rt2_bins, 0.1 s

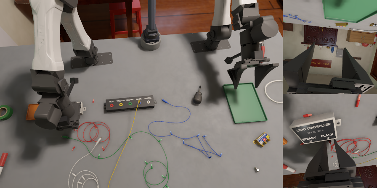R 341 -370 27, 25 -1 -97, 5 100 0, 21. L 354 298 114, 91 -7 -42, 11 99 8, 75. Camera 597 -158 713, -41 8 -91, 16 99 1

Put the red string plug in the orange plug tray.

0 129 128 127 128 128 128 183 128 128 128 128 128 128 0
